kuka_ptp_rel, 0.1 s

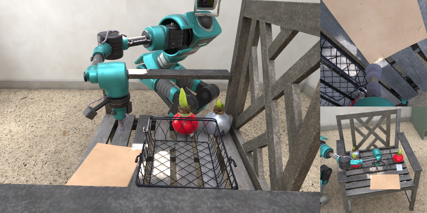R joints 134 101 -92 66 -87 86 -143, 353 -627 119, -1 1 -100, -95 -30 1, 40. Torso joints 50. Camera 817 -894 489, -64 60 -48, 68 73 0

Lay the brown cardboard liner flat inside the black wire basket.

PTP_REL {A1 -1.52, A2 -1.93, A3 -2.80, A4 -5.48, A5 3.47, A6 -2.82, A7 -1.79}
